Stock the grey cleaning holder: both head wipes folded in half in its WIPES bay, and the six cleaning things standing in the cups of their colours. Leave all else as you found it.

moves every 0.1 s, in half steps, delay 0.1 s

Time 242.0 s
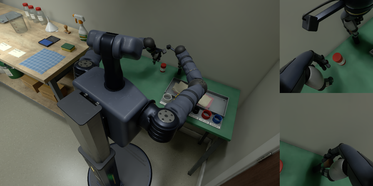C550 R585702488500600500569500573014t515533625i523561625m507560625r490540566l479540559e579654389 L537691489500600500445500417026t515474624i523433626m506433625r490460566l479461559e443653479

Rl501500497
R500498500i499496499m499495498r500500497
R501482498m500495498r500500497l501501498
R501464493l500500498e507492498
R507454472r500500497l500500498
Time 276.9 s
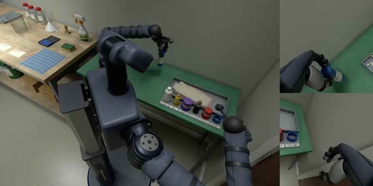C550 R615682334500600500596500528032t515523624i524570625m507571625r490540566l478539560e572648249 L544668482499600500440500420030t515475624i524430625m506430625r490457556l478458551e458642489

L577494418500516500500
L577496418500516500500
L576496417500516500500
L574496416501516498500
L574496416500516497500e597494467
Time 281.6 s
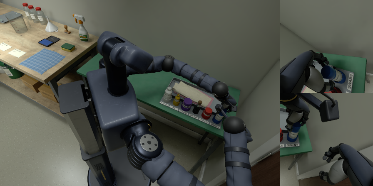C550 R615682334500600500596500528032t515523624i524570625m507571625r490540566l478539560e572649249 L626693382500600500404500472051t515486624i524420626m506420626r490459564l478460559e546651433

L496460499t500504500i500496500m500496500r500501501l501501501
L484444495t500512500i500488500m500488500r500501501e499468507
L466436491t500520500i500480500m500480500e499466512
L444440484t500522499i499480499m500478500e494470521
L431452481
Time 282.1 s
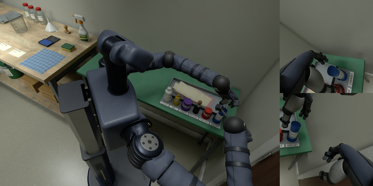C550 R615682334500600500596500528032t515523624i524570625m507571625r490540566l478539560e572648249 L621680380500600500404500472082t515501625i524404626m506405626r490460566l479461560e546645434

L440464483i500494498
L456478488i500498499
L478490493
L494498498i500499500
hold
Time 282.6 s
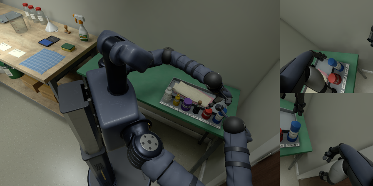C550 R615682334500600500596500528032t515523624i524570625m507571625r490540566l478539560e572648249 L609673377500600500404500472096t515512623i524395624m506394626r490460566l479461560e544642438

hold
hold
hold
hold
hold
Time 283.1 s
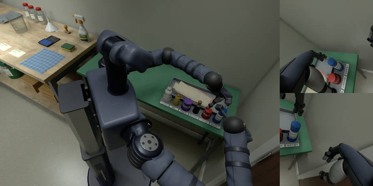C550 R615682334500600500596500528032t515523624i524570625m507571625r490540566l478539560e572648249 L610673377500600500404500472096t515512623i524394624m506394626r490460566l479461560e544642438

hold
hold
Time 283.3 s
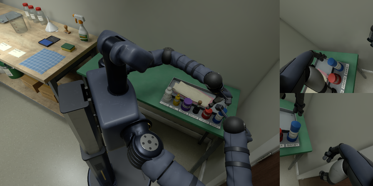C550 R615682334500600500596500528032t515523624i524570625m507571625r490540566l478539560e572648249 L610673377500600500404500472096t515512623i524394624m506394626r490460566l479461560e544642438

hold
hold
hold
hold
hold
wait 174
done
